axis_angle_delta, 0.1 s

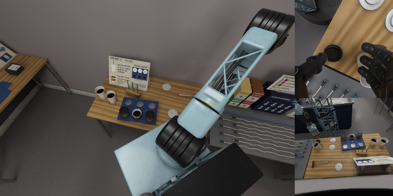R 155 -363 163, 4 -1 -100, 97 -23 4, 71, tips 0 -48 175, 30 45 178, 0 46 178, -30 45 178. Base. Camera 0 169 1177, 47 -26 -84, -49 -87 0

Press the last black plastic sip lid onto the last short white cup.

position: -2.9 -2.8 -1.8; rotation: -0.05 -0.03 -1.00 0.5; gripper: 7.0; thumb: 0.0 0.0 0.0; index: 0.0 0.0 0.0; middle: 0.0 0.0 0.0; ring: 0.0 0.0 0.0
base: 0.0 0.0 0.0
